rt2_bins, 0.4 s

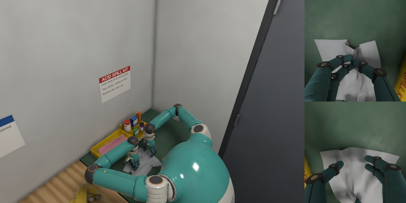R 386 -120 39, 1 0 -100, -100 0 -1, 51, tips 0 -37 145, 12 31 146, -12 31 146. L 390 43 37, 1 1 -100, 100 -3 1, 0, tips 0 4 145, 12 -14 144, -12 -5 148. Base. Camera -188 652 1117, 49 -68 -55, -80 -60 3

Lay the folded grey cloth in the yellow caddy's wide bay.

0 132 128 128 128 128 128 152 128 130 128 128 129 128 128 128 128 128 128 128 128 128 128 255 128 128 128 128 128 128 128 128 128 128 128 128
